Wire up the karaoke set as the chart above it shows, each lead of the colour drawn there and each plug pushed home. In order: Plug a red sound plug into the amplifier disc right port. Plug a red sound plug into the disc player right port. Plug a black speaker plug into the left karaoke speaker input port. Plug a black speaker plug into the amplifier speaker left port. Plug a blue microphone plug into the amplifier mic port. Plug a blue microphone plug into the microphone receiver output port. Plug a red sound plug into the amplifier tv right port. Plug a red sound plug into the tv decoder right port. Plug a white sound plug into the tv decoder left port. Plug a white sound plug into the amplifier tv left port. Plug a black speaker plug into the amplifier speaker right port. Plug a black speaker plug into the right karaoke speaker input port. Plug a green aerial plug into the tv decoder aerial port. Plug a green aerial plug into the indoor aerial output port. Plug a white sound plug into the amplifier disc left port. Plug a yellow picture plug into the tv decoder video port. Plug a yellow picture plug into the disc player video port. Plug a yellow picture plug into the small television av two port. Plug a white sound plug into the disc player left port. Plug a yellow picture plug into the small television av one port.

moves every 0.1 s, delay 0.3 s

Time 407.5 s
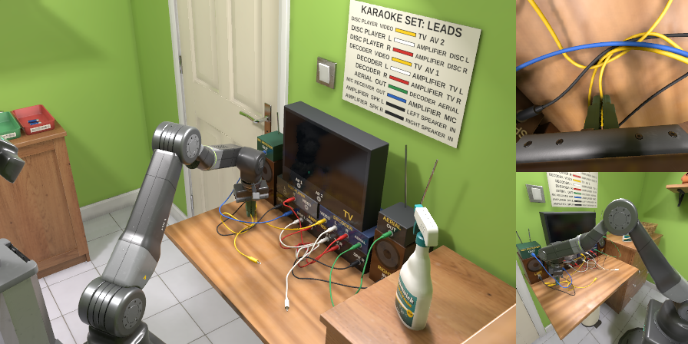C530 R488753617496599513404500471003e443646546

hold
hold
hold
hold
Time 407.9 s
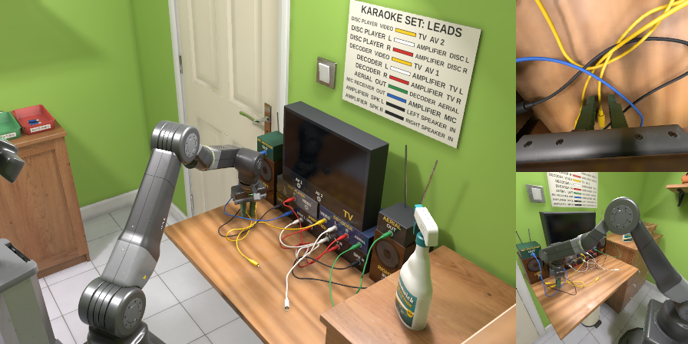C530 R486753616495599513407500463021e442645545

hold
hold
R500498499
R500493499
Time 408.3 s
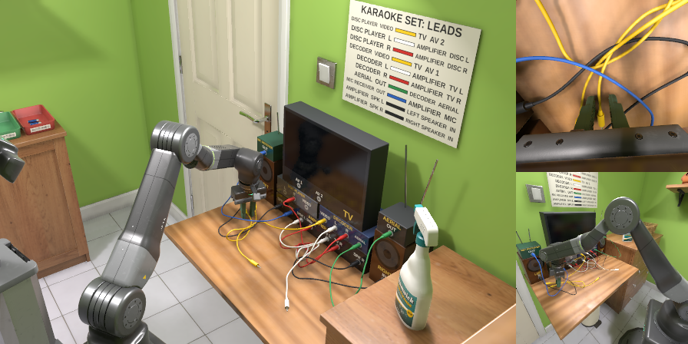C530 R486753616495599513407500463021e442645545

R500486500501500500500
R503478508505505502500
R507475518510512504500
R511482526516518504500
R513489530518521503500
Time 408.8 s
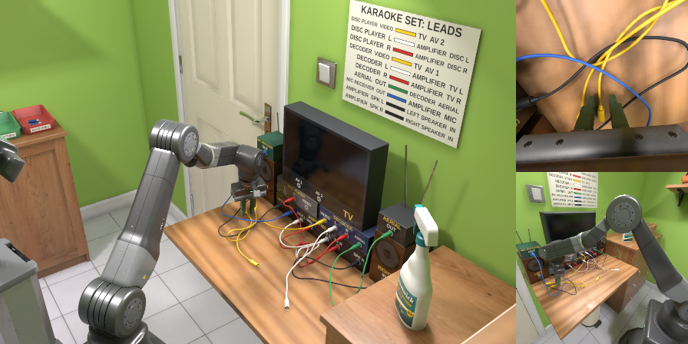C530 R487749617495599514407500464021e442644544

R510493523515517502500
R507496515510510501500
R503498507505505500500
R501499501
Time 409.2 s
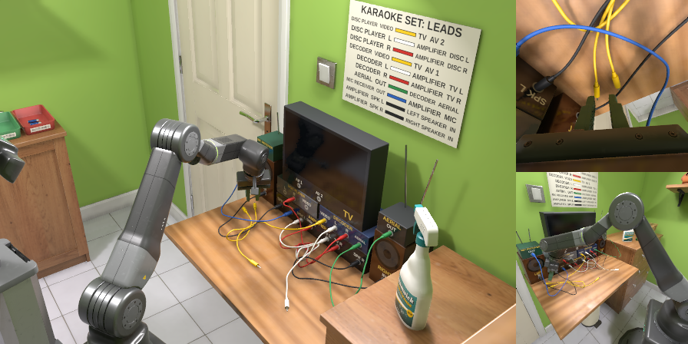C530 R491742629496593537400500490021e443643542

R500499499501500500500
R500499499
hold
R499500499
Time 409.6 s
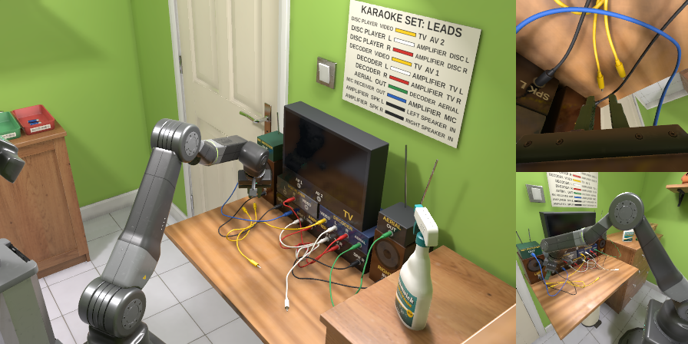C530 R493742632499590544400500497021e444643542

R499506500
R500514502500499500500
R500520502500498500500
R500522502500498500500
R500518501
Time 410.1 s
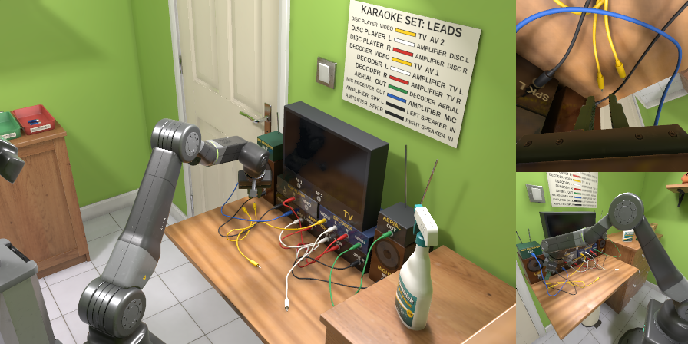C530 R493744632498590544400500497021e444644543

R500513499
hold
R500501499
hold
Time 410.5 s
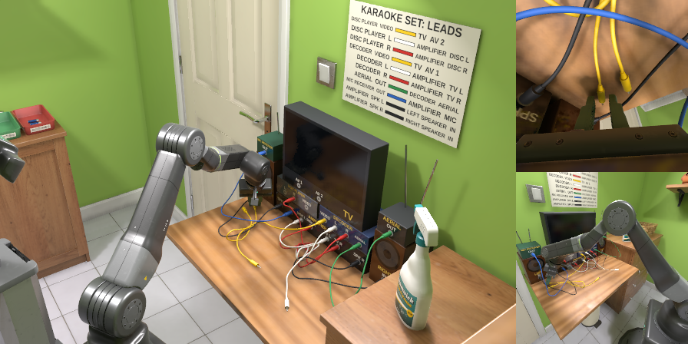C530 R493752633497590543400500494021e446648546

R499499499500500500479
hold
hold
hold
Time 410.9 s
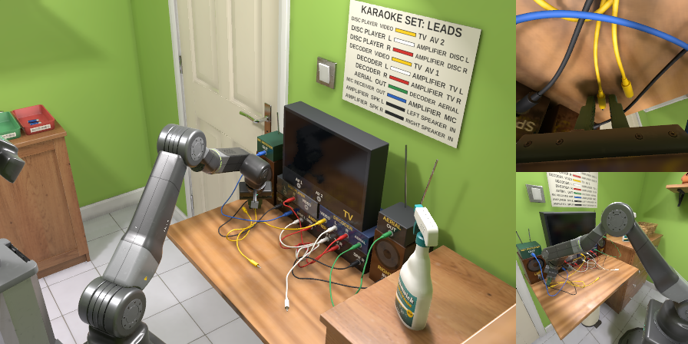C530 R493754633497590544400500494021e446648546

hold
hold
hold
hold
hold
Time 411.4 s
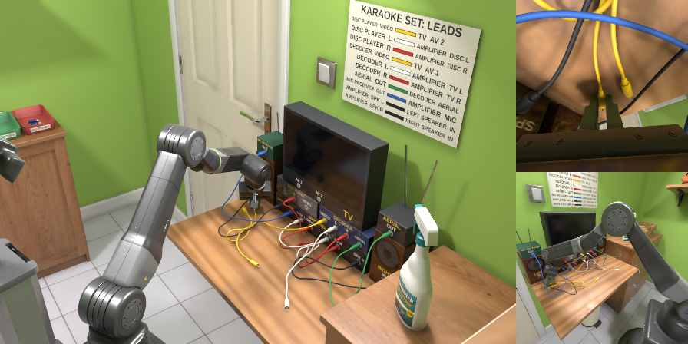C530 R493754633497590544400500494011e446648546

R501496492500502500500
R501491484500504500500
R502481479500509500500
R503472477500513500500
R504465476499516500500
R506463476499518500500
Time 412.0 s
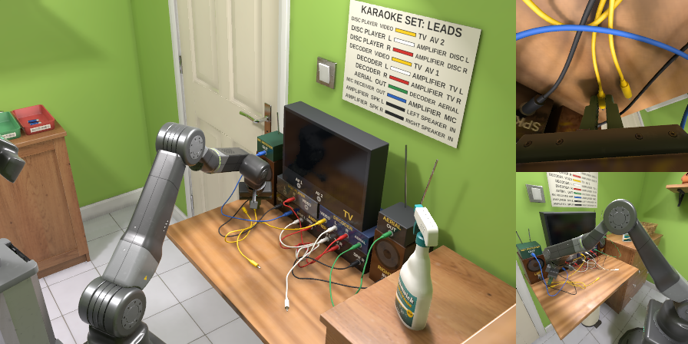C530 R493752630499590544400500498011e446646544

R511466474499521500500
R517471471499523500500
R521476468499523500500
R524481466499523500500
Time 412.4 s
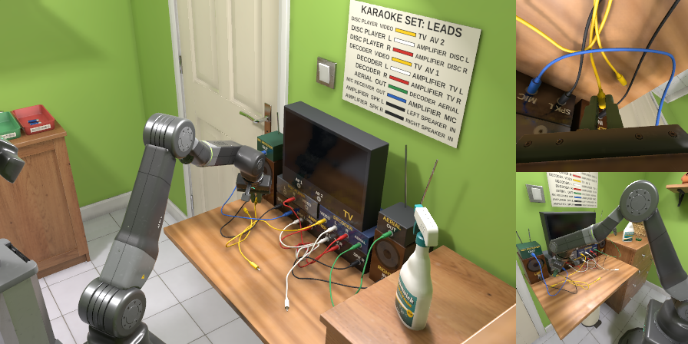C530 R496736618510590542403499525011e439632531

R526486466499523500500
R528492466499523500500
R529499469500520500500
R530507473500517500500
